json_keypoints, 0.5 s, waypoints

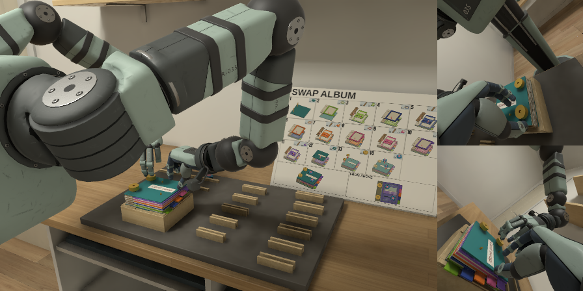R 433 -58 118, 15 50 -85, 21 82 52, 11, tips 10 18 106, 14 48 105, 5 37 62, -8 34 56. L 458 31 121, 0 0 -100, 86 52 0, 38, tips 13 -14 104, 20 -65 105, 5 -65 105, -8 -34 55. Base. Camera -209 -526 470, 83 45 -33, 47 -88 -3
{"right": {"points": [414.3, -118.5, 219.7, 429.2, -71.3, 109.3, 435.9, -45.4, 125.8], "thumb": [10.3, 18.3, 106.4], "index": [13.8, 47.9, 105.4], "middle": [5.2, 36.9, 62.2], "ring": [-8.0, 33.7, 55.5]}, "left": {"points": [458.5, 31.3, 240.5, 483.2, 46.3, 120.5, 433.5, 16.2, 120.6], "thumb": [12.5, -14.4, 104.5], "index": [20.4, -64.8, 104.7], "middle": [5.3, -65.3, 105.0], "ring": [-8.3, -33.7, 55.3]}, "base": [0.0, 0.0, 0.000]}

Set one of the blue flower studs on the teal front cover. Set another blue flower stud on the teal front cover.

{"right": {"points": [450.5, -115.0, 249.4, 475.5, -93.2, 133.7, 479.1, -74.4, 139.7], "thumb": [12.1, 30.0, 104.6], "index": [13.8, 47.8, 105.4], "middle": [5.2, 36.9, 62.3], "ring": [-8.1, 34.3, 55.0]}, "left": {"points": [482.3, 51.1, 252.7, 500.1, 75.7, 132.6, 464.1, 26.0, 132.8], "thumb": [12.2, -12.3, 104.5], "index": [20.4, -66.2, 104.7], "middle": [5.3, -66.9, 105.0], "ring": [-8.3, -33.7, 55.4]}, "base": [-0.1, 0.0, 0.000]}
